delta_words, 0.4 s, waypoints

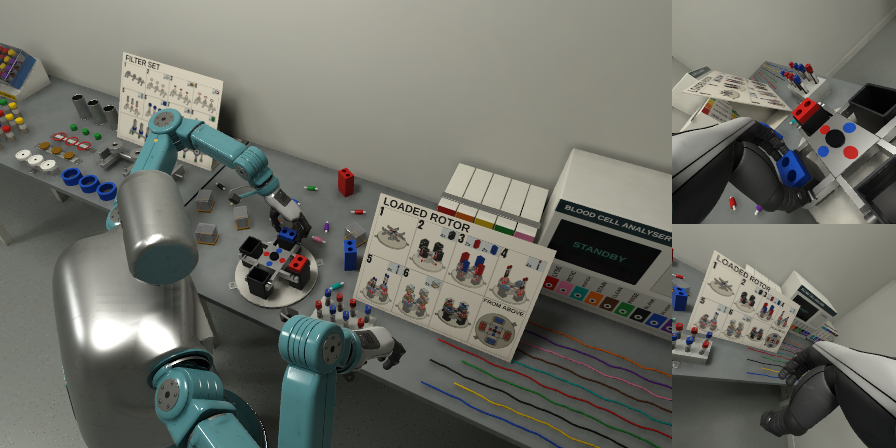R 54 780 381, 0 100 0, 89 0 46, 51, tips 15 14 124, 21 79 125, 4 80 125. L -129 993 879, 0 100 1, -89 0 46, 51, tips 15 -13 124, 21 -79 125, 4 -80 125. Base. Camera 1092, 0 74 68, 100 0 0

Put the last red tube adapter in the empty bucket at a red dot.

R right 0 close 1t500500500i500500500m500500500 L right 14 up 31 away 23 ccw 5 close 7t500495500i500501500m500502500 B500500500
